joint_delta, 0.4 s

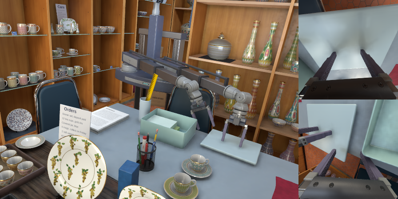R joints -63 206 233 15 -65 -128, 429 692 57, -2 48 -87, 12 -87 -48, 80. L joints 62 189 180 12 -83 -62, 467 853 34, 24 0 -97, -1 100 0, 80. Torso joints 507. Camera 1597 1015 617, -80 -49 -35, -55 83 8

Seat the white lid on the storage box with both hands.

R500500500501501500500 L498484484500499502499
